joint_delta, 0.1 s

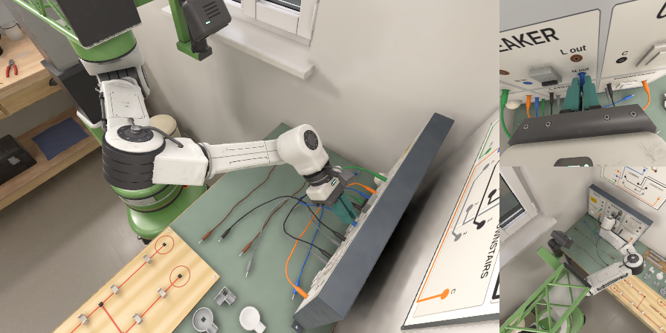R joints 31 105 -113 107 42 -60 -80, 1001 123 1109, 76 -1 -65, -1 -100 0, 10. Torso joints 466. Base. Camera 994 -226 1691, -39 43 -81, 76 65 -2

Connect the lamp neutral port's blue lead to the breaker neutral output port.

R493494498473497512489490 B500500500
